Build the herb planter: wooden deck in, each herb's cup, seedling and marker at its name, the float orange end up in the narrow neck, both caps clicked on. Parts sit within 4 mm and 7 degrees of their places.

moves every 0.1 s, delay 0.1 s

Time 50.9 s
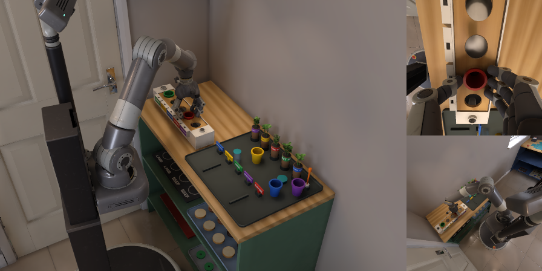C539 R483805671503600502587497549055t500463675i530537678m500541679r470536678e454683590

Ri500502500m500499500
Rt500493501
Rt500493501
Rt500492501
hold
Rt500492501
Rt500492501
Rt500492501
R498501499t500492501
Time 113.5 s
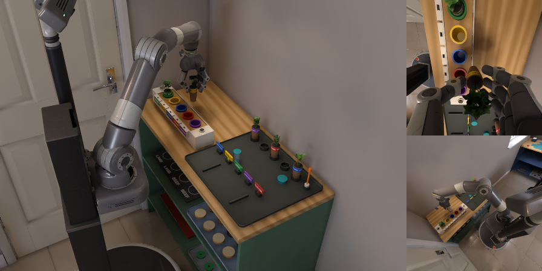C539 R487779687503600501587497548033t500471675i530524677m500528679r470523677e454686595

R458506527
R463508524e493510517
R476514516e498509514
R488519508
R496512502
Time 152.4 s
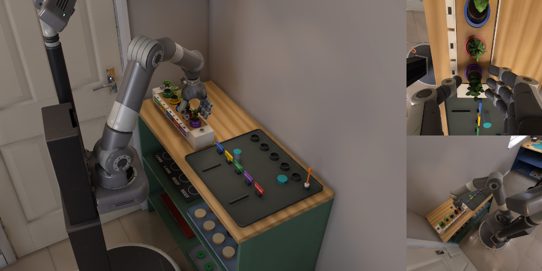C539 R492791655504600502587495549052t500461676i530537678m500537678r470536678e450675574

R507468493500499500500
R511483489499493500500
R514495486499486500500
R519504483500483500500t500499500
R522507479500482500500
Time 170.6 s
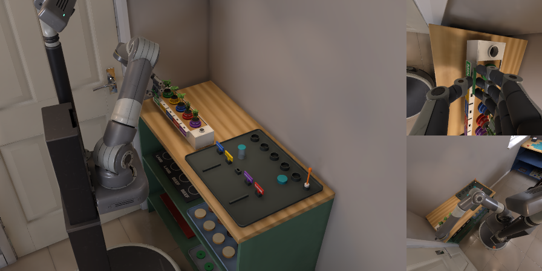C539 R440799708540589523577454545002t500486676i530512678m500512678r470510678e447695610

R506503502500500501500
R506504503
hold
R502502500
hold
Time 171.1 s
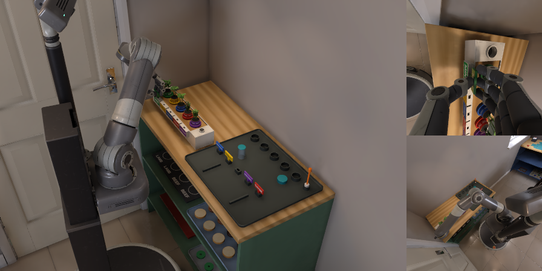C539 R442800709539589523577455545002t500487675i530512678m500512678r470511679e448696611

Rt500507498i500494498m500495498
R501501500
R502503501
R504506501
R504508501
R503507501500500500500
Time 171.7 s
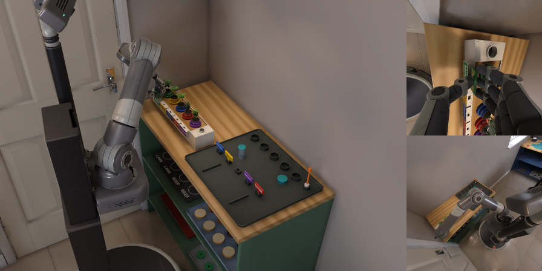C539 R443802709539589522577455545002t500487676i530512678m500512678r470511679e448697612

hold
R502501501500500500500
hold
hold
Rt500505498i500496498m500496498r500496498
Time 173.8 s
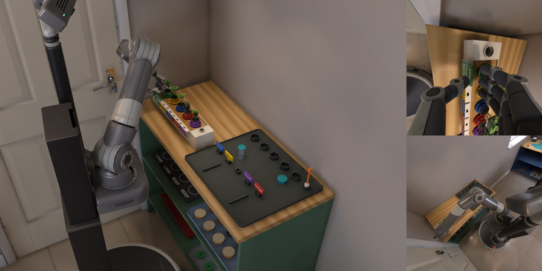C539 R442795709538590522577456545018t500478676i530520678m500519678r470520678e447694609

R506481480
R515492469499501502500
R520498459
R522500454498500502500
R521501452498500502500
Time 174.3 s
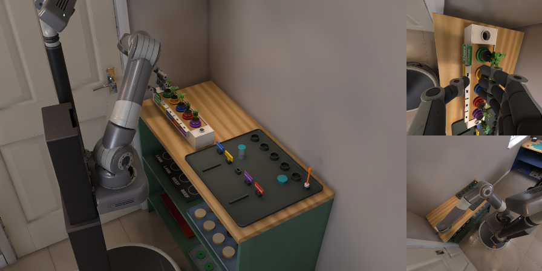C539 R446786695536591522579458545018t500478676i530520678m500520678r470520678e449684594

R522501452e499480459
R522501452498501502500e495482459
R523501452e486483459
R522501453498500502500e478483460
R521501453498500502500e466484464
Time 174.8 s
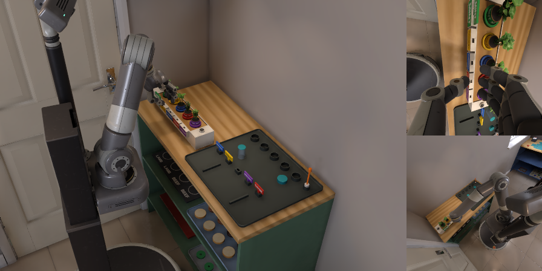C539 R459786666533592519580462546018t500478676i530520678m500520678r470520678e443670566

R521501454e454486469
R522500454499501502500
R523501453498501502500
R527502455498501502500
R530504458498500502500
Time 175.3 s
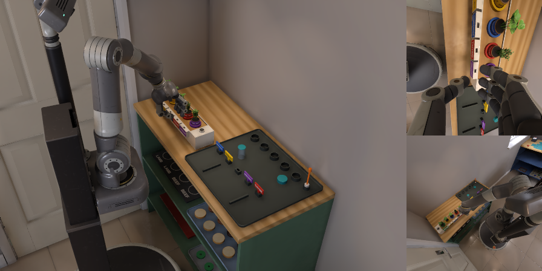C539 R470787642530594517581465546018t500478676i530520678m500520678r470520678e420666555

R535506462499500502500
R538507466499500502500
R542509470498500502500
R545511475
R547512478499501501500
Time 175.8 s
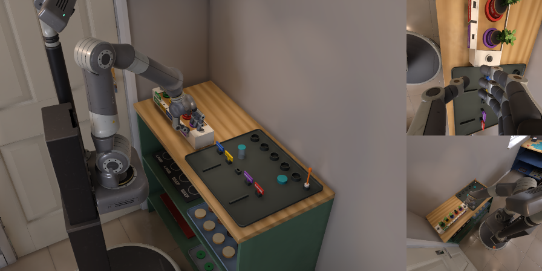C539 R493791621526595515583469547018t500478676i530520678m500520678r470520678e423666553

R547512480499501501500
R548511482499500501500
R548512483499500501500
R545513483498501501500
R540514484499501501500
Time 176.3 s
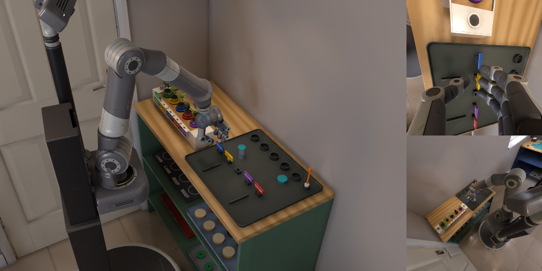C539 R519798610523596514584473547018t500478676i530520678m500520678r470520678e447670551

R528517490
R513519495
R504512499
R500504501
hold
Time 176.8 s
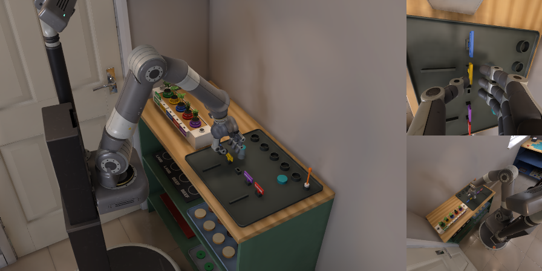C539 R529806606522597513585474547018t500478676i530520678m500520678r470520678e457673551

hold
hold
R499508500499499500500
R500517501
R500521502
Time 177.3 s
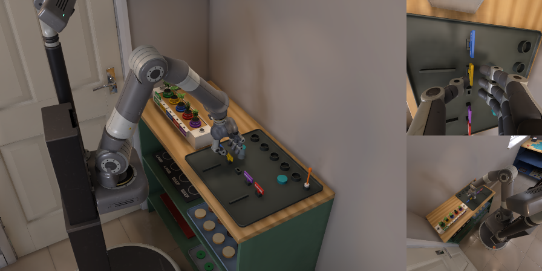C539 R529809606522597512584475548018t500478676i530520678m500520678r470520678e458673552

R500519501500499500500
R499511500500499499500
hold
hold
hold
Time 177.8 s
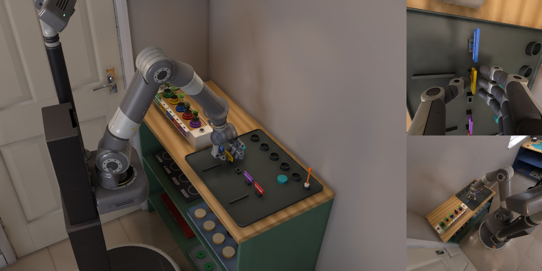C539 R529815607523597512584474548018t500478676i530520678m500520678r470520678e463676554

Rt500504500i500495500m500495500r500496500
Rm500494500r500495500
Rt500504500i500494500r500495500
Rt500504500i500494500m500494500r500495500
Rt500504500i500494500m500494500r500495500
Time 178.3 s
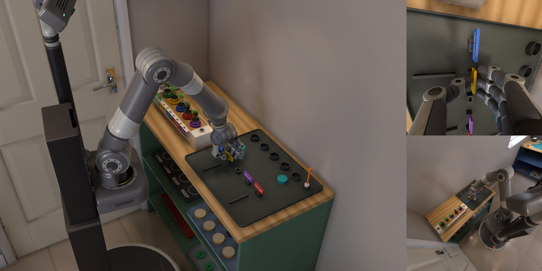C539 R529815607523597512584474548009t500481676i530515678m500514678r470516678e463676554

Rt500504500i500494500m500494500r500495500
Rt500504501i500495500m500495500r500495500
Rt500499500m500499499r500494500
Rt500503498i500498499m500497498r500499499
Rt500506497i500497498m500496498r500499498
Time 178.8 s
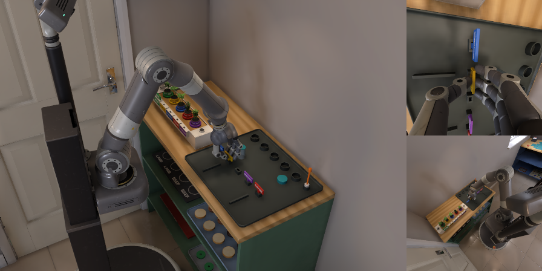C539 R529815607523597512584474548003t500483676i530509679m500510678r470510679e462676554

Rt500509496i500497498m500495498r500499498
hold
Rr500497499
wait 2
R500489500
R499478501
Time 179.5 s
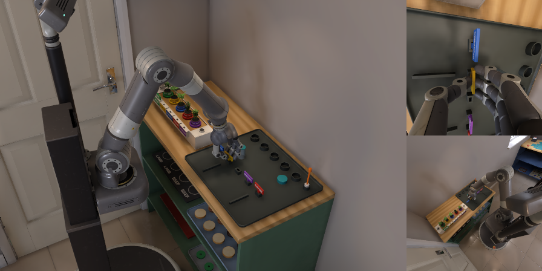C539 R529815607523597512584474548002t500484675i530509678m500509678r470511678e463676554

R491470504
R481469509501500499500
R468476515502500497500
R459484519502500497500
R456487522502500497500
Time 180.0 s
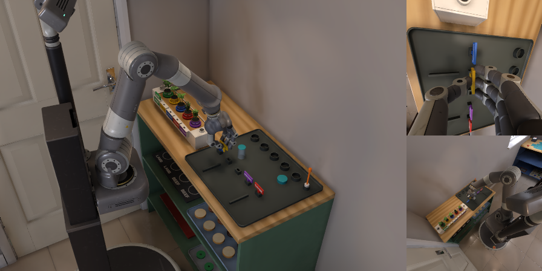C539 R521801611525596514583471548002t500484675i530509678m500509678r470511678e447670553

R455488522502500496500
R455488522502500496500
R456489524502500497500
R458491527502500497500
R460493530502500497500
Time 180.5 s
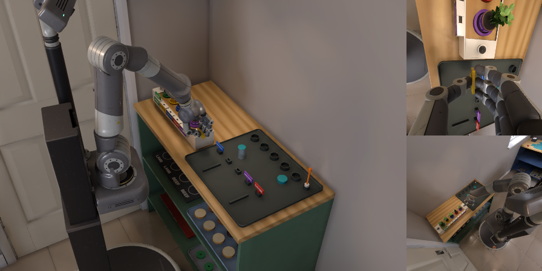C539 R496794623533593517581463546002t500484675i530509678m500509678r470511678e425666554

R462495534502500497500
R465496537502500497500
R468499540502500497500
R470500543503500497500
R473502544503500497500e539507523
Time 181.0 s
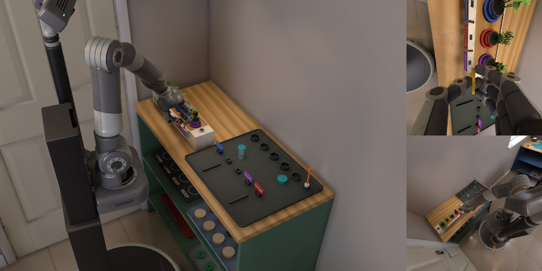C539 R474791645540589521577455545002t500484675i530509678m500509678r470511678e428667558

R475503545503500496500
R476503545503500496500
R474502545502499496500
R474502545502499496500
R475502544503500496500
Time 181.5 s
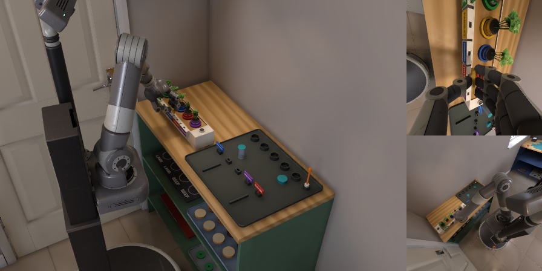C539 R462792667545586524574449543002t500484675i530509678m500509678r470511678e443672574

R476502542503500496500
R478503538502500497500
R485505527502500498500
R492507515
R497505505501499499500
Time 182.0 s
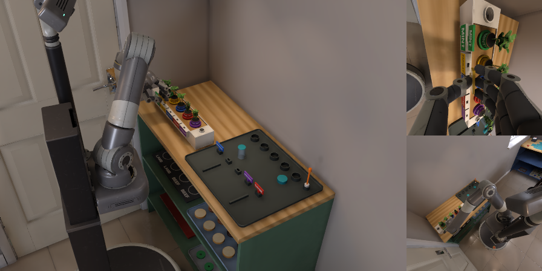C539 R449795690551582527571443541002t500484675i530509678m500509678r470511678e445683596

hold
hold
hold
hold
hold
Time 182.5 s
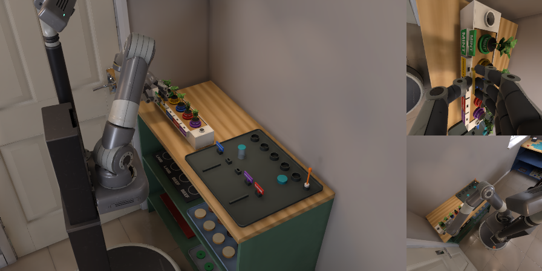C539 R449796690551581528570442541002t500484675i530509678m500509678r470511678e445683596

hold
R498502503501501500500
R497504505502502501500
R497505505
R499505502
R500505501e504504504
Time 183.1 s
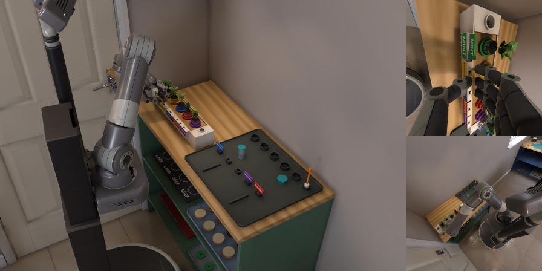C539 R448798692551581528572442539002t500484675i530509678m500509678r470511678e445685598

R500504501
R501502500499500501500
R501500499498500503500
R501500498498500505500
R502500499498500505500
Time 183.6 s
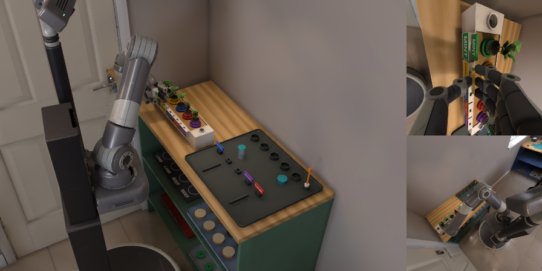C539 R448799692547584526574446540001t500484675i530508678m500509678r470511678e448686598

R502500500497500505500
R501501501497500505500
R501501502498500504500
R502501502498500503500
R503502502498500502500
